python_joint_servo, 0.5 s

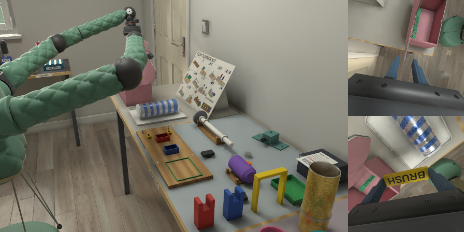R joints 106 9 -90 85 -75 93 -74, 752 190 180, 0 0 -100, -49 -87 0, 103. L joints 112 58 -94 60 118 -106 -81, 851 631 281, 0 -41 -91, -100 0 0, 30. Torso joints 459. Base. Camera 398 -1324 643, 32 86 -40, 94 -35 -2
right.servo_j([1.847, 0.159, -1.576, 1.486, -1.306, 1.622, -1.298])
right.gripper.move(0.103)
left.servo_j([1.953, 1.019, -1.644, 1.040, 2.052, -1.844, -1.421])
left.gripper.move(0.030)
torso.move(0.459)
base.move(0.000, 0.000, 0.000)

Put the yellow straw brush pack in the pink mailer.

right.servo_j([1.832, -0.060, -1.556, 1.266, -1.333, 1.634, -1.629])
right.gripper.move(0.100)
left.servo_j([1.954, 1.019, -1.644, 1.043, 2.052, -1.843, -1.418])
